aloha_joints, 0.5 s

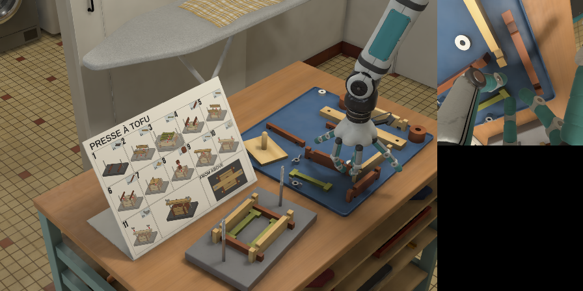R joints -9 40 122 1 18 -83, 479 66 76, 0 0 -100, -3 100 0, 25, tips 0 -21 147, 113 -36 129, 12 17 147, -12 17 147, -113 -36 129. Torso joints 888. Base. Camera 15 1333 1086, 46 -67 -59, -82 -57 -1
[-0.153, 0.699, 2.121, 0.012, 0.317, -1.455, 0.16, 0.000, -0.021, 0.147, 0.113, -0.036, 0.129, 0.012, 0.017, 0.147, -0.012, 0.017, 0.147, -0.113, -0.036, 0.129, 0.888, 0.000, 0.000, 0.000]

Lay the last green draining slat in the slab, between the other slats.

[-0.167, 0.738, 2.039, -0.004, 0.363, -0.613, 0.16, 0.000, -0.020, 0.147, 0.113, -0.036, 0.129, 0.012, 0.017, 0.147, -0.012, 0.016, 0.147, -0.113, -0.036, 0.129, 0.888, 0.000, 0.000, 0.000]
